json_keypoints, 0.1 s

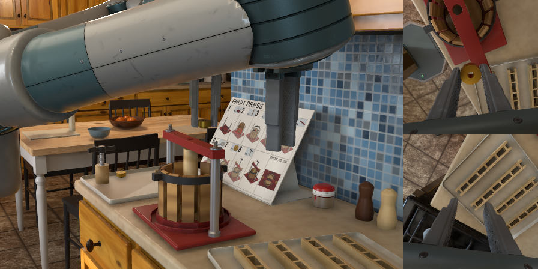R 504 -348 287, 0 0 -100, 92 39 0, 44. L 529 -58 280, -1 1 -100, 95 -32 -1, 33. Base. Camera -26 -955 443, 51 84 -18, 85 -52 1
{"right": {"points": [503.4, -347.8, 407.3, 474.2, -360.2, 287.3, 533.1, -335.3, 287.4]}, "left": {"points": [530.6, -58.2, 399.6, 554.6, -65.9, 279.3, 504.2, -49.1, 279.9]}, "base": [0.0, 0.0, 0.000]}

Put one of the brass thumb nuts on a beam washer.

{"right": {"points": [503.3, -347.5, 407.2, 474.1, -360.0, 287.2, 532.9, -335.0, 287.3]}, "left": {"points": [538.2, -101.3, 384.8, 547.6, -104.7, 264.9, 528.6, -98.4, 264.8]}, "base": [0.1, 0.0, 0.000]}
